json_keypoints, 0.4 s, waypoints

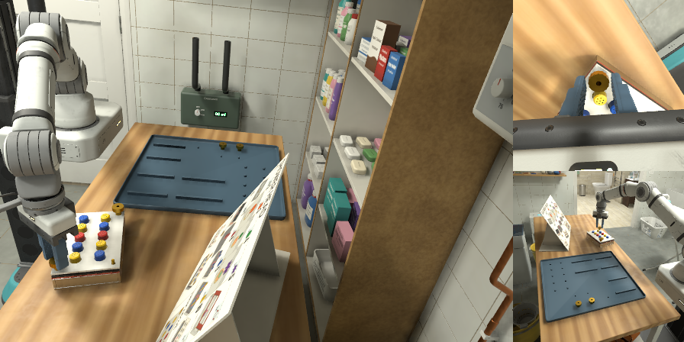R 309 -664 78, 0 -1 -100, -82 57 0, 31. Base. Camera 643 -1196 614, 4 86 -50, 99 1 10
{"arm": {"points": [309.8, -663.7, 198.4, 330.2, -679.1, 78.4, 288.4, -649.8, 78.4]}, "base": [0.0, 0.0, 0.000]}

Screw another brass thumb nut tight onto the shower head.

{"arm": {"points": [311.1, -664.2, 198.3, 334.5, -657.4, 78.1, 285.7, -672.2, 78.6]}}
